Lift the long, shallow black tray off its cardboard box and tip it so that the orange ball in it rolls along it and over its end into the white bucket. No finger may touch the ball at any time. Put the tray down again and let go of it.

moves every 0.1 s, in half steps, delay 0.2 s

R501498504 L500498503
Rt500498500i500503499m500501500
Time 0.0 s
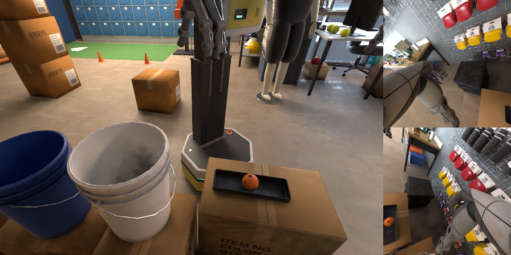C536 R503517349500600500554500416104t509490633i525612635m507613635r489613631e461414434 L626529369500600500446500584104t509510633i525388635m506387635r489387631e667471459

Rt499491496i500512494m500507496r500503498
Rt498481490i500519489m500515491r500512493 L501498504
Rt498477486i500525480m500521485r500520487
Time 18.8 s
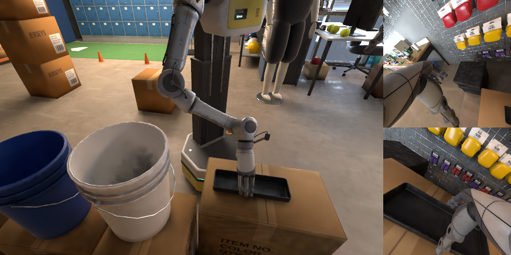C536 R555655371511599498479500402100t509489633i525605637m507604636r489604632e477567419 L626529369500600500446500584104t509510633i525388635m506387635r489387631e667471459

Rt499492496i500512495m500509500r500508500
Rt499492496i500515493m500513497r500513497
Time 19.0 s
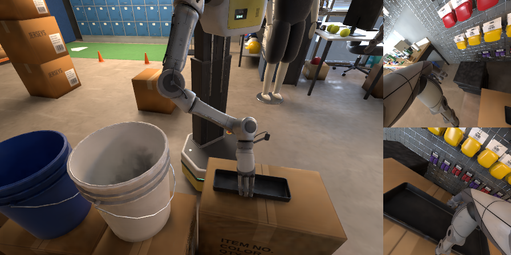C536 R555655371511599498479500402100t509489632i525606637m507605636r489605632e477567419 L626529369500600500446500584104t509510633i525388635m506387635r489387631e667471459

Ri500511494m500512495r500512495
Rt500499500i500504498
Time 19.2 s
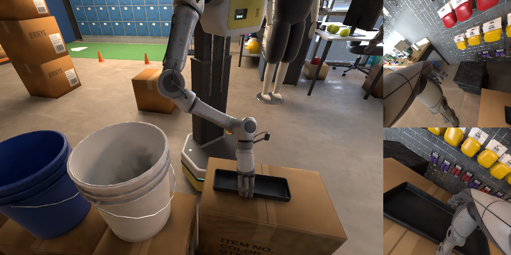C536 R555655371511599498479500402104t508482629i525616633m507613635r489613631e477567419 L626529369500600500446500584104t509510633i525388635m506387635r489387631e667471459

Rt500501501r499504498
R499496501
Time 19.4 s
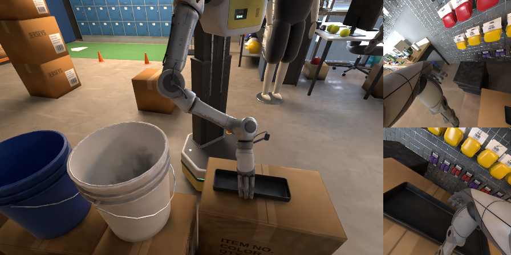C536 R555655371511599498479500402104t508481628i525620630m507618632r489618628e477567420 L626529369500600500446500584104t509510633i525388635m506387635r489387631e667471459

R499484501t500501500
R500468500
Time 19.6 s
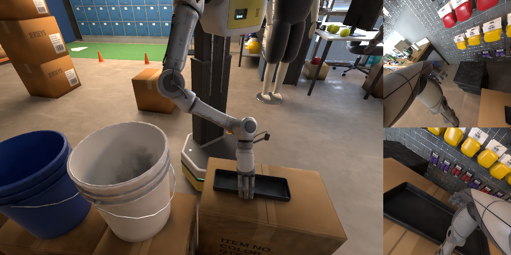C536 R555655371511599498479500402104t508482629i525620631m507620631r489621627e477567419 L626529369500600500446500584104t509510633i525388635m506387635r489387631e667471459

R501446501
R503426503
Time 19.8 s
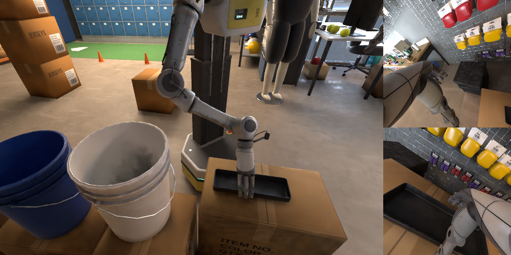C536 R555652370511599497479500402104t508483629i525620631m507620631r488621627e476566419 L626529369500600500446500584104t509510633i525388635m506387635r489387631e667471459

R501408501e477472475
R501398501e477466469
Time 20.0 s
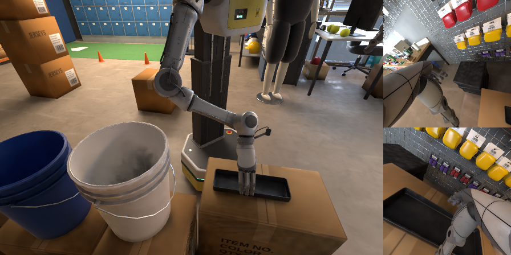C536 R555647371511599497479500402104t508483629i525620631m507620631r488621627e475565419 L626529369500600500446500584104t509510633i525388635m506387635r489387631e667471459

R501404501e481468471
R501416501e487474477
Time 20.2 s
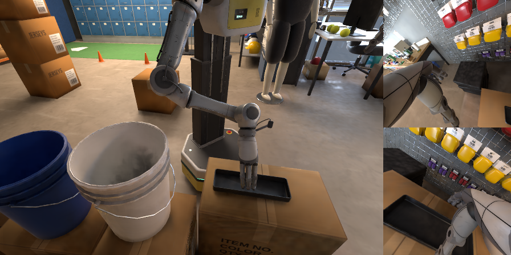C536 R555637371511599497479500402104t508483629i525620631m507620631r488621627e472563417 L626529369500600500446500584104t509510633i525388635m506387635r489387631e667471459

R500438503
R500458503
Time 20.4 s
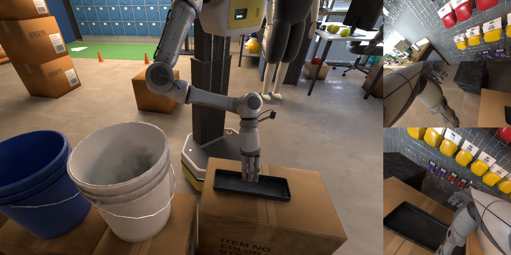C536 R555626371511599497479500402104t508483629i525620631m507620631r488621627e468558413 L626529369500600500446500584104t509510633i525388635m506387635r489387631e667471459

R500478500
R501490501
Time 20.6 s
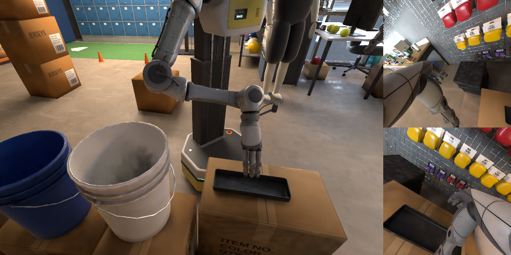C536 R555621371511599497479500402104t508483629i525620631m507620631r488621627e467557412 L626529369500600500446500584104t509510633i525388635m506387635r489387631e667471459

hold
hold
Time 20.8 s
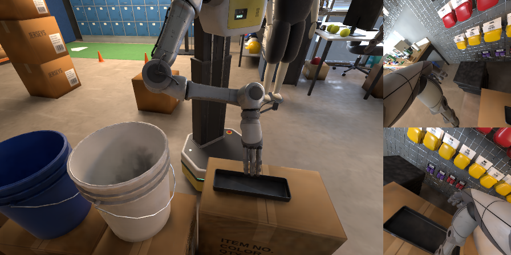C536 R555620371511599497479500402104t508483629i525620631m507620631r488621627e467556412 L626529369500600500446500584104t509510633i525388635m506387635r489387631e667471459

hold
hold
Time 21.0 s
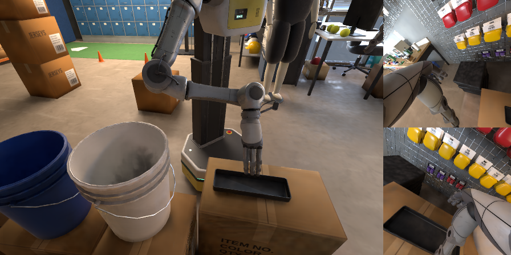C536 R555620371511599497479500402104t508483629i525620631m507620631r488621627e467556412 L626529369500600500446500584104t509510633i525388635m506387635r489387631e667471459

hold
hold
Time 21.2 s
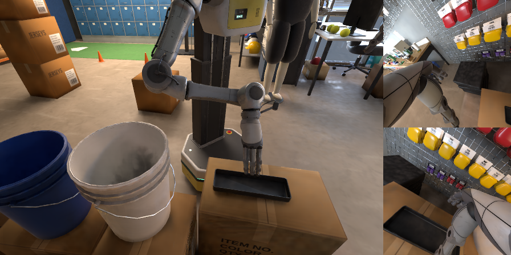C536 R555620371511599498479500402104t508483629i525620631m507620631r488621627e467557412 L626529369500600500446500584104t509510633i525388635m506387635r489387631e667471459

hold
hold
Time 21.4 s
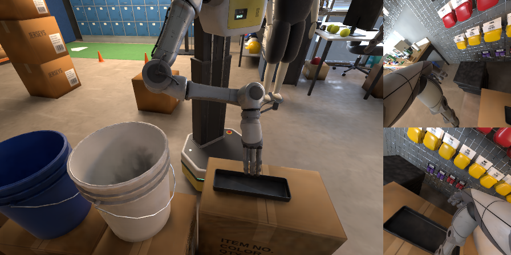C536 R555620371511599498479500402104t508483629i525620631m507620631r488621627e467557412 L626529369500600500446500584104t509510633i525388635m506387635r489387631e667471459

hold
hold
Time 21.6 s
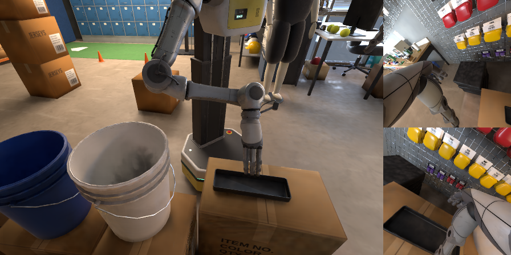C536 R555620371511599498479500402104t508483629i525620631m507620631r488621627e467557412 L626529369500600500446500584104t509510633i525388635m506387635r489387631e667471459

done
